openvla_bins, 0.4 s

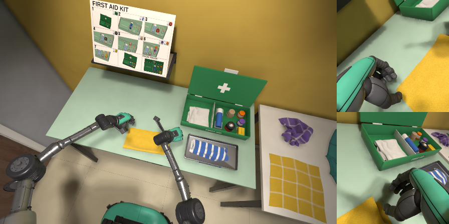R 20 134 1001, -19 31 93, 90 -33 30, 31, tips 15 24 124, 21 70 125, 4 70 125, -13 70 121, -28 73 109. L -235 87 1012, 6 55 83, -52 73 -44, 32, tips 15 -23 125, 21 -70 125, 4 -70 125, -13 -70 122, -28 -72 109. Base. Camera 1019, 5 -48 -87

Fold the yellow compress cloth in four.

136 127 108 146 134 110 83 128 128 128 128 128 128 128 128 128 128 128 128 128 128 128 136 133 114 146 130 139 84 128 128 128 128 128 128 128 128 128 128 128 128 128 128 128 128 128 128
